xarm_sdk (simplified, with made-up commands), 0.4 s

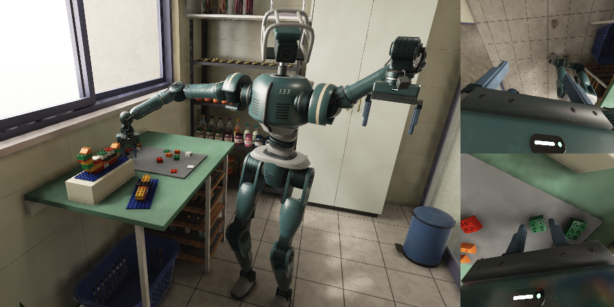R 337 -693 52, -1 0 -100, 81 -59 0, 45. L 332 479 451, 0 0 -100, 0 -100 0, 110. Base. Camera 1275 559 679, -78 -51 -37, -56 83 4
right.set_servo_cartesian([336.6, -693.2, 51.8, -179.8, 0.5, 54.0])
right.set_gripper_position(347)
left.set_servo_cartesian([332.3, 479.1, 450.6, -180.0, 0.0, 0.0])
left.set_gripper_position(850)
base.move(0.0, 0.0, 0.0)

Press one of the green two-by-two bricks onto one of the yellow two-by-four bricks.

right.set_servo_cartesian([336.2, -692.0, 27.5, -179.8, 0.5, 54.5])
left.set_servo_cartesian([332.4, 479.0, 450.6, -180.0, 0.0, 0.0])
